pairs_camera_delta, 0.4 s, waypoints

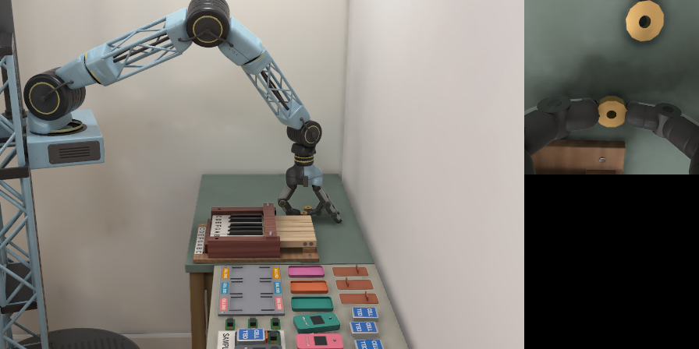R 132 132 2155, 2 95 32, 100 -2 2, 19, tips 0 -22 157, 30 106 172, 0 20 159, -30 106 172. Camera 833, 0 -95 -32

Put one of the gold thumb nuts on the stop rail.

position x=-12 y=-55 z=-50 rotation rx=+0.4 ry=-5.2 rz=-0.6 grip=-15 thumb thumb_x=+0 thumb_y=+17 thumb_z=-9 index index_x=+0 index_y=+3 index_z=-2 middle middle_x=+0 middle_y=-27 middle_z=-15 ring ring_x=+0 ring_y=+3 ring_z=-2
